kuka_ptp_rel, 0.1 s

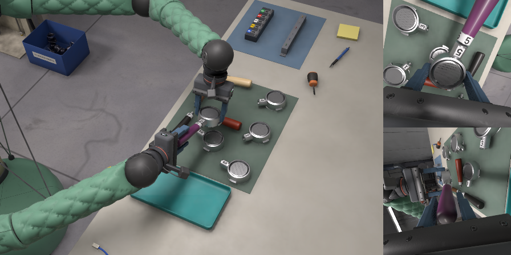R joints 68 17 -64 79 -67 49 -147, 886 209 160, -1 94 -34, 11 -34 -93, 39. L joints 72 47 -60 85 86 -98 136, 887 348 124, 0 -21 -98, -98 -19 4, 69. Torso joints 622. Camera 1434 -529 1291, -37 53 -77, 84 54 -3

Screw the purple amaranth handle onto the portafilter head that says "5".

R: GRIP(18.3)
L: GRIP(59.0)
